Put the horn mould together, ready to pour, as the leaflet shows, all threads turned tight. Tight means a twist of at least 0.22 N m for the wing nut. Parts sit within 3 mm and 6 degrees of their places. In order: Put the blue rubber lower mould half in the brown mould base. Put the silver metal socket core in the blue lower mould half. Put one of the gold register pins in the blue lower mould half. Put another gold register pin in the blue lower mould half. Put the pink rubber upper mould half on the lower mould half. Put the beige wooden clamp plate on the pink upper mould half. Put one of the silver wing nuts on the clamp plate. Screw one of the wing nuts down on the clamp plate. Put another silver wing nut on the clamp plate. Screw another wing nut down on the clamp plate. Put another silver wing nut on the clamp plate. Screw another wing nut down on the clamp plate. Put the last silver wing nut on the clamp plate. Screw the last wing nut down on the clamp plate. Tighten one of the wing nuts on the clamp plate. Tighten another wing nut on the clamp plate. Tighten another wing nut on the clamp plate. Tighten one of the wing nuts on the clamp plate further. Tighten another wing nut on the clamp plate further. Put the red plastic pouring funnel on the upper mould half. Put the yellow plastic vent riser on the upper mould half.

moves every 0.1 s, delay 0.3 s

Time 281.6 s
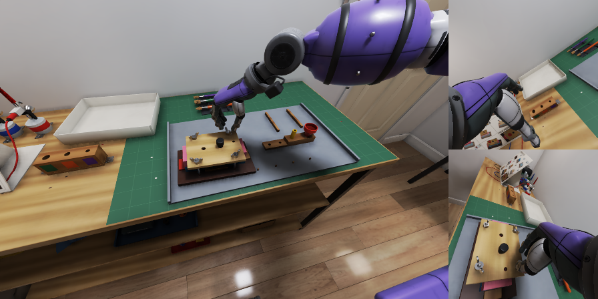C548 R502574339500600500405500531021t515529625i521565625m504565625r488565621e590514299 L391523300500600500524500403096t515512623i521394624m504394625r487393622e377518218 E486548

R500511500
hold
hold
hold
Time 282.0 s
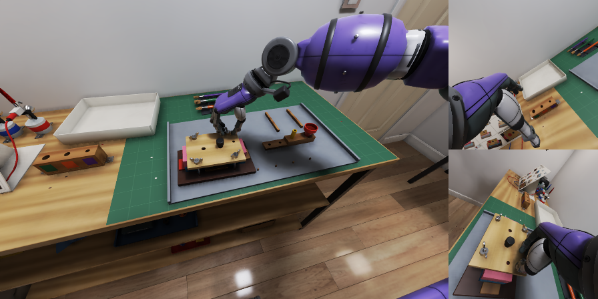C548 R502579338500600500400500509021t515529625i521565625m504565625r488565621e589520301 L391523300500600500524500403096t515512623i521394624m504394625r487393622e377518218 E486548

Rt500506499i500496500m500495500r500496500
R500500500500501500500
R500500500500502500500t500501500i500496500r500501500
R499500500500502500500i500496500m500495500
R499500500500503500500i500496500m501500500r500501500
R500500500500503500500i500495500m500501500e500495499
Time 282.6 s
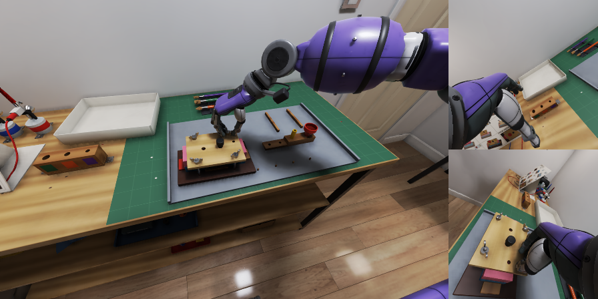C548 R502580339500600500400500509016t514530625i521562625m504561625r488564622e589520301 L391523300500600500524500403096t515512623i521394624m504394625r487393622e377518218 E486548

R500500500500504500500i500495500
R499500500500507500500i500495500
R498501500500517499500i500495500
R497500501500529499500t501510498i500497499m500497499r500499500
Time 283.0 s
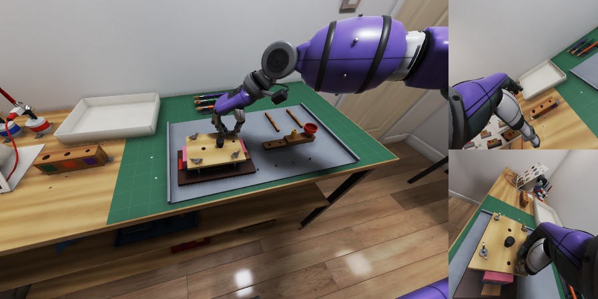C548 R502580339500600500401500513015t514529625i521557625m504561626r488566622e589519301 L391523300500600500524500403096t515512623i521394624m504394625r487393622e377518218 E486548

R496499500500526501500t503523493i499492496m500493498r500497499
R497499500500513502500t504534486i499486492m501490496r500495498e497489499
Rt503534485i499487493m501490496r500494498
R501501501500501499500t502523489m500492497r500496499
